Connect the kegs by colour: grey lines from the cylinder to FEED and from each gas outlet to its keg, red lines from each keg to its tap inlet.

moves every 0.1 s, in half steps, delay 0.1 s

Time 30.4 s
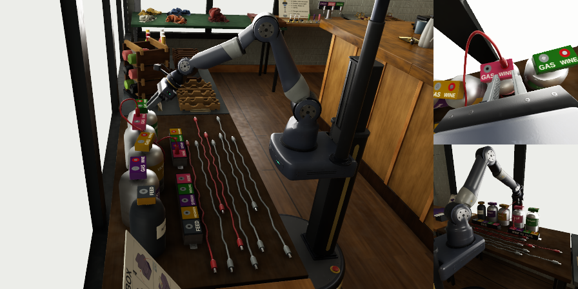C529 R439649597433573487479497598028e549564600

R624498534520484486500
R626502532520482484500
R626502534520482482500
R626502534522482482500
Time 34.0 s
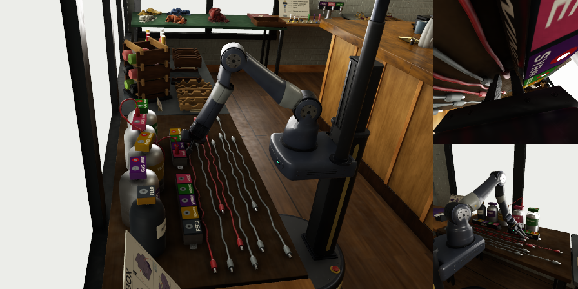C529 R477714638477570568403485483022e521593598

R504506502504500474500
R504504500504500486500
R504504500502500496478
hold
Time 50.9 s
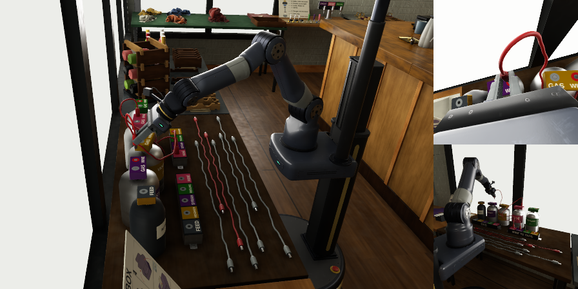C529 R441642509431571487482500598016e548573562

R502516502
R500532502
R500538502
R500534502
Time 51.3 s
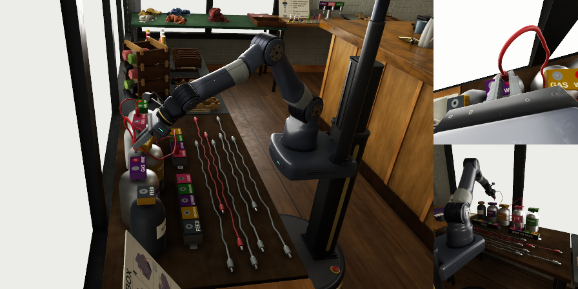C529 R440647509431571487482500598016e547574561

R500526502
R502520502
R502514502
R502512502
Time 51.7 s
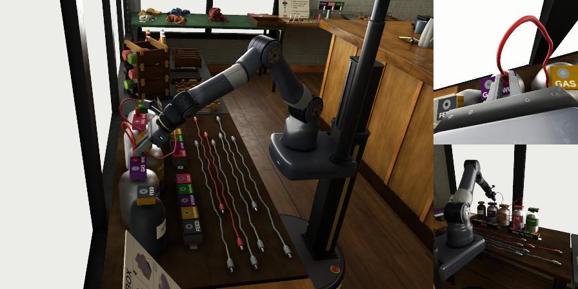C529 R440653509431571488482500598016e546576560

R502508502
hold
hold
R504512504
R504524504
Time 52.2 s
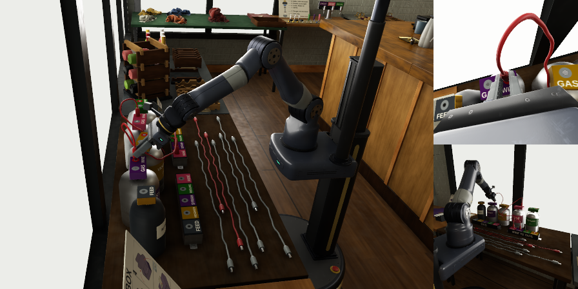C529 R440654509430571487482500598016e545576560

R502532502
R504534502500500498500
R502540502
R502540502
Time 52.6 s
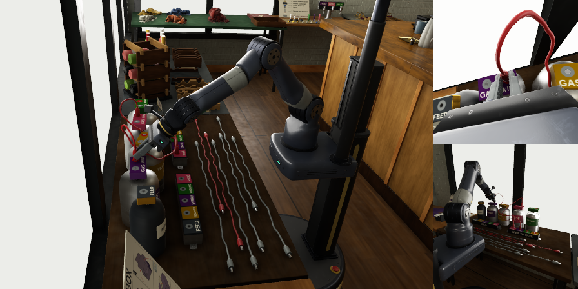C529 R440657509429569487482500598016e544577559

hold
R502534504
R502520504
R502506504
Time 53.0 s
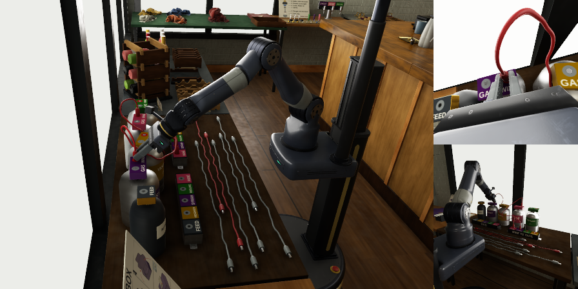C529 R440657509428569486482500598016e544577559

R504500504
R504494504
hold
hold
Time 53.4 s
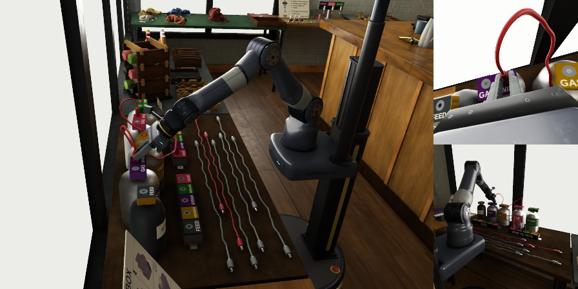C529 R440657509430570487482500598016e545577560

R502496502500500500500
hold
hold
hold
R502498502
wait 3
R502498502500500500512
hold
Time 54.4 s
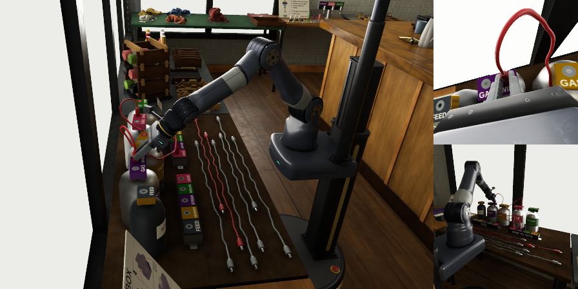C529 R440657509430570487482500598016e544577559

hold
hold
R506494504
R524476508
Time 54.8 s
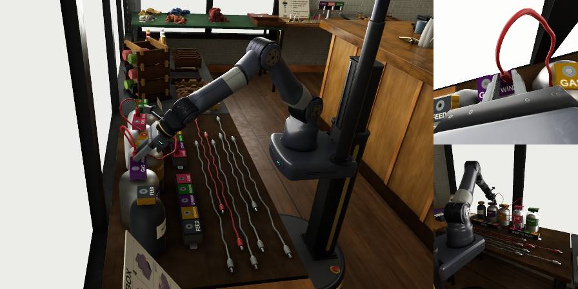C529 R440657509430570487482500598028e544577559

R550458511500502498500
R584454509496506492500
R612464506490512488500
R626480504488516484500
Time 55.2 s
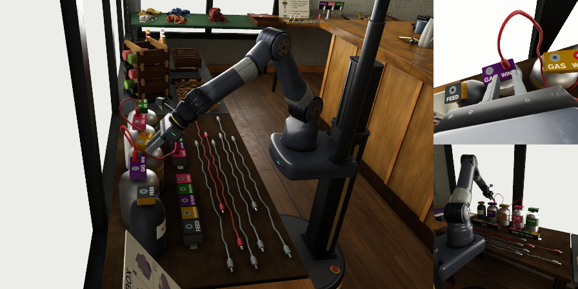C529 R454649510432573487485503599028e553569563

R634492502486518480500
R634500500484518478500
R632500500484518478500
R634500500484520478500
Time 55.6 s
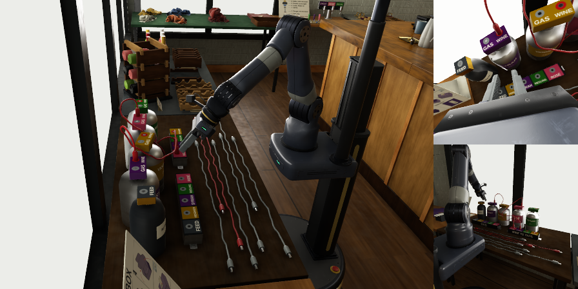C529 R482648510442580487499515599028e568559568

R626506496484522476500
R596522479480526470500
R567538463474530464500
R541546455473534462500
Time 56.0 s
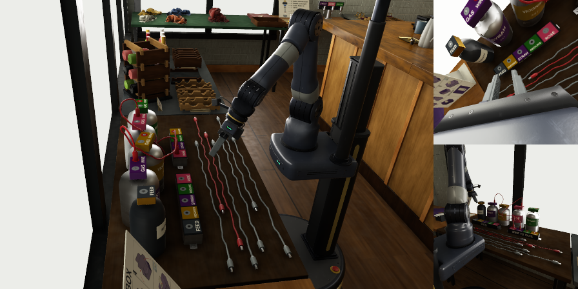C529 R506650507456588485521526594028e579554572

R529548452473534462500
R525548452473532462500
R525548452473532462500
R525548452473534462500
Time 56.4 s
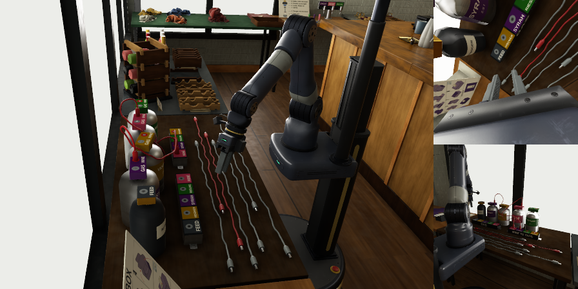C529 R512661496477594474552534578028e573558566

R523550452472534464500
R519556450472532464500
R517564446472532464500
R513566442472534464500
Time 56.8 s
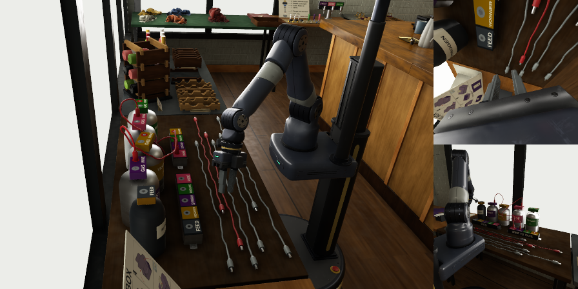C529 R517674484496591459578529555028e565564558

R513566442472532464500
R513566444472532464500
R511564446474530466500
R511564450476526472500
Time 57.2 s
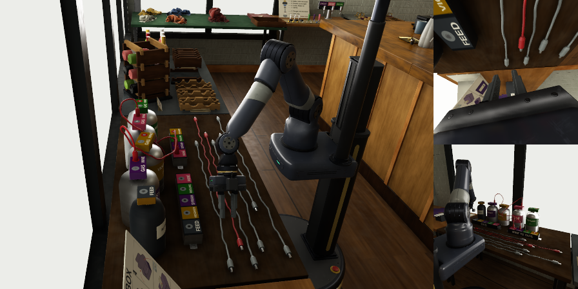C529 R519689472507581441595513529028e555576549

R511562456480522476500
R508550466486516484500
R506536478492508492500
R504518490
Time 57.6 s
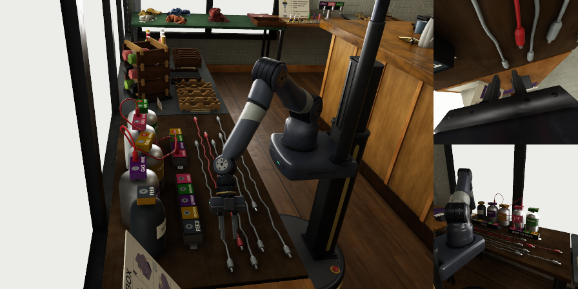C529 R521702462510571431599499513028e548590540

R502504500
hold
hold
hold
R502500498500500500497
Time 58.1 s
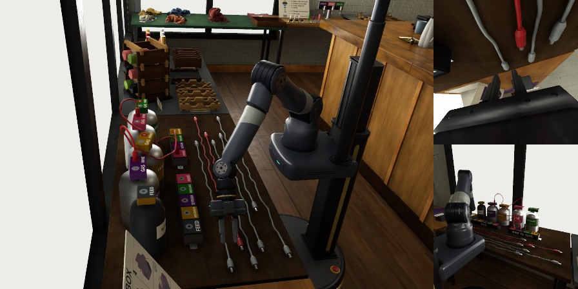C529 R521703462510571430599499513028e548591539

R502510484
R504524468
R505536456498500502500
R507540456
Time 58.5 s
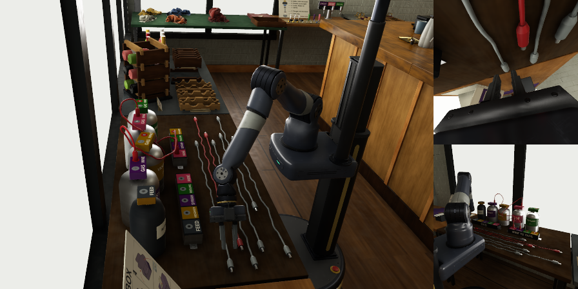C529 R522707457510571430599499513025e548595537

R506536466
R504526480
R502516490
R500510496
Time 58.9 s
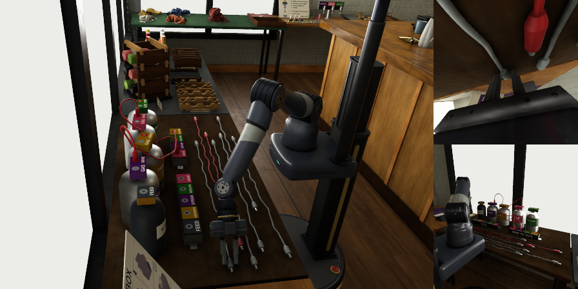C529 R523714450510571430599500513025e548603531

hold
R502502502500500500475
hold
hold
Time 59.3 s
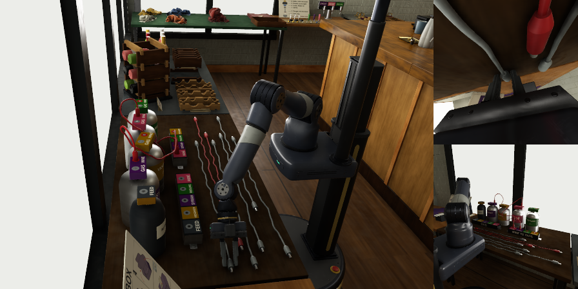C529 R522715450509570430599500513020e548605530

hold
hold
hold
R502478506504496504500
R502454512508490510500
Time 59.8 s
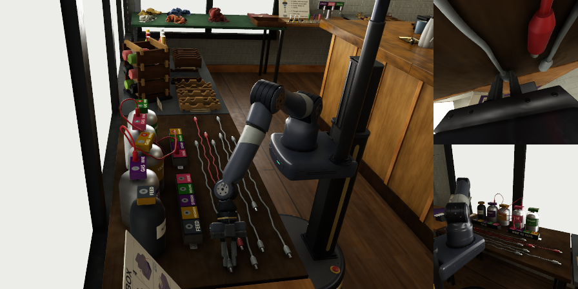C529 R522715450509571430599500514016e548605530

R494438532514482520500
R487442556522476526500
R481450574528474530500
R479460584530474532500
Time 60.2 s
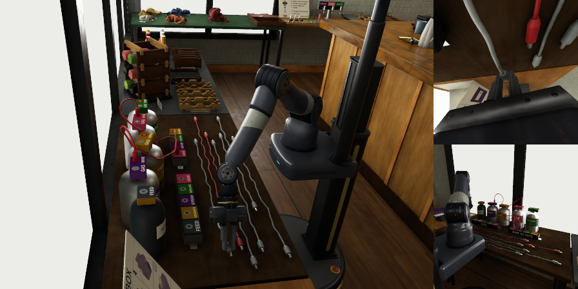C529 R520703458506580441595514529016e551593535

R479464590532476534500
R477464592532476534500
R475462592532476534500
R475462592532478534500
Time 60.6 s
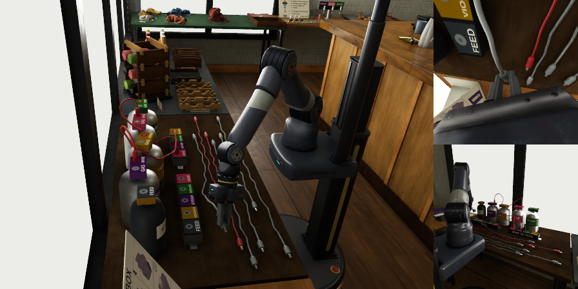C529 R515695477493592460582528550016e556580544

R477462590532478536500
R477464590532476536500
R473470592532476534500
R469478594532476534500
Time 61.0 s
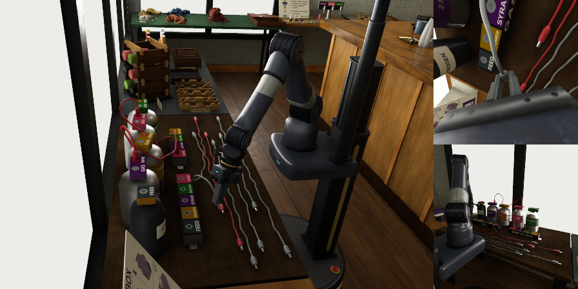C529 R510687496474594479563533570016e562570552

R463488594532478532500
R457496593532480528500
R453500593532480526500
R455500593530480524500
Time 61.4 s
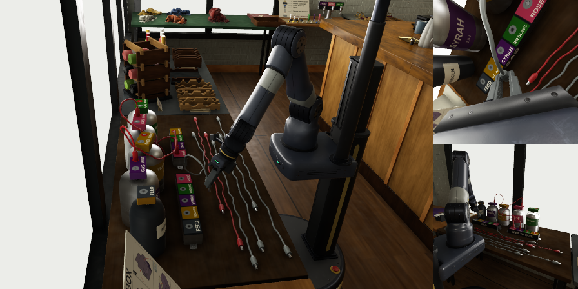C529 R501685516455589495543527586016e564566557

R455502593530480522500
R455502595528478522500
R455502591526480518500
R453502587524482516500
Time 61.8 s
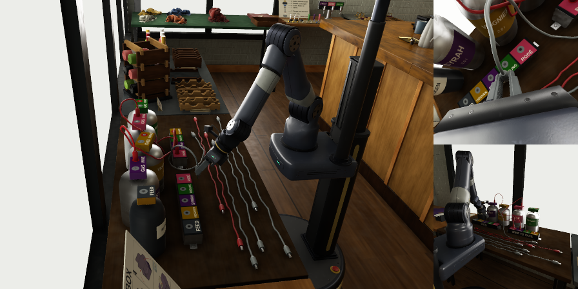C529 R489686539439579505523511597016e558565563

R447506569520482514500
R445510549516482512500
R450512529510486510500
R462510513506490508500
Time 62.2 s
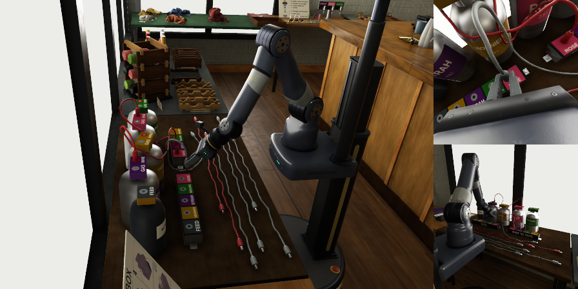C529 R479688550432573506511501599016e552568566

R480506504
R494500502
hold
hold
